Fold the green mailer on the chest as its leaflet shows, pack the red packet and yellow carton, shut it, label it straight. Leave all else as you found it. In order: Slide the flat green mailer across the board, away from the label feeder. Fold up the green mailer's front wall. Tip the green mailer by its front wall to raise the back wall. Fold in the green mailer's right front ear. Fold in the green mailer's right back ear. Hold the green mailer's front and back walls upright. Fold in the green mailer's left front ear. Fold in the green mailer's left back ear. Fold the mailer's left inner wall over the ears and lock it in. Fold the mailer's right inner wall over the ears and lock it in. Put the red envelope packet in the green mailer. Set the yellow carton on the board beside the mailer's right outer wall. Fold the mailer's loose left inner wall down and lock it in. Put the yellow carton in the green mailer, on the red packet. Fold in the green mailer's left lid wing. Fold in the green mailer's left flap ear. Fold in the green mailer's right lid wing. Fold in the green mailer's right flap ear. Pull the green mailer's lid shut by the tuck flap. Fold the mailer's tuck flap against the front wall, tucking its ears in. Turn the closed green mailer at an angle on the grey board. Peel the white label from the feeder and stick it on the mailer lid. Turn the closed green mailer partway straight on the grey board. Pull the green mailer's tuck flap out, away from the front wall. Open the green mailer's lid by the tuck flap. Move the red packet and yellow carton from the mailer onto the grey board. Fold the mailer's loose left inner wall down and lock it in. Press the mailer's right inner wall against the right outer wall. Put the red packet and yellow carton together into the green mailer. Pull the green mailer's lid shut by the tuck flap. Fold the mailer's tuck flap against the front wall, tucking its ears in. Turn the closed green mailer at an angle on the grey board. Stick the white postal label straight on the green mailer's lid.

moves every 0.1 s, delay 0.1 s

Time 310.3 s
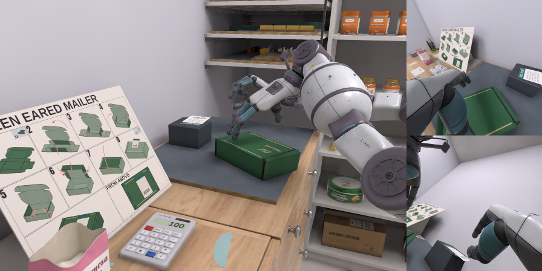C519 R531570559416546471456411485012t522535654i523581655m509554593e683566528 L542576495486592536584492553119t521532641i530352641m505352642e592570387

L500499501
hold
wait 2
Ri500501500
Rt500491501i499513500m500501505
Rt499465501i499538497m498516528
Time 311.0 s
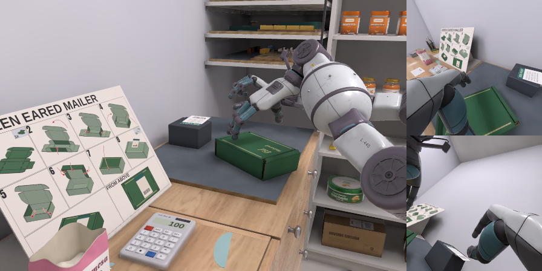C519 R531570559416546470456411485012t522535654i523581655m509554593e683566528 L542576496486592536584492553119t521532641i530352641m505352642e592570387

Rt499440491i499562485m496557546
Rt498435479i503558480m495588535
Ri508540480m499582512
Rt500476483i507520487
Rt502490491m502522493
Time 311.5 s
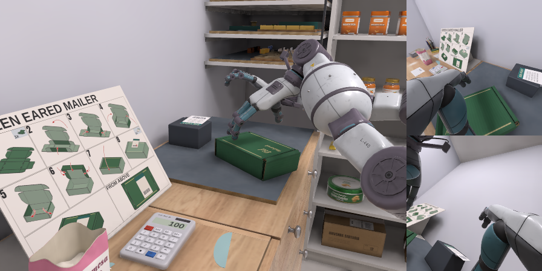C519 R531570559416546470456411485119t520462637i527654635m504645638e683566528 L542576496486592536584492553119t521532641i530352641m505352642e592570387

Rm501511494
Rt501499498m500507496
Rm500503498
Ri500500501m500500501 L500501500
Rt500505503i500496504m500496504 L500512500
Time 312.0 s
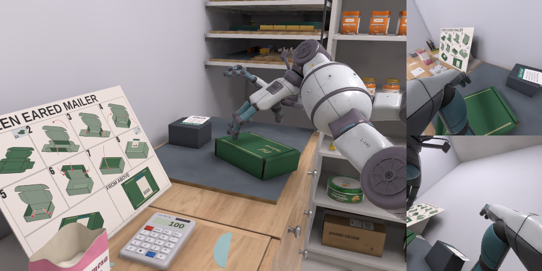C519 R531570559416546470456411485119t521456630i530659631m506660631e683566528 L542576496486592536584492553119t521532641i530352641m505352642e592570387

Rt500507507i500492507m500493507 L500527499
Rt500510510i500490509m500490509 L500538498e509512488
Rt500511509i500489509m500489509 L499539498t500499500e508511488
R508501496t500512508i500489509m500489509 L499527498t500496502i500504503m500504503
R520503491i500489508m500489508e525506501 Lt500492505i500508506m500507506
